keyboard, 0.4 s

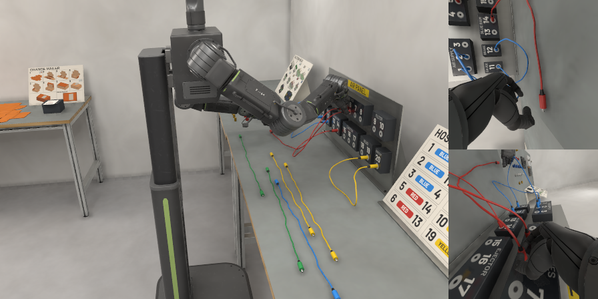R 470 476 1489, 58 81 11, -9 -6 99, 3, tips 15 27 91, 15 48 93, 6 38 53, -8 36 47, -18 35 42. L 217 647 1863, 35 68 64, -90 6 42, 14, tips 14 -21 91, 14 -58 91, 5 -37 62, -8 -34 55, -18 -32 50. Base. Camera 687, -2 38 92, 100 5 0

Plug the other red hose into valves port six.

R> x3 L> r4
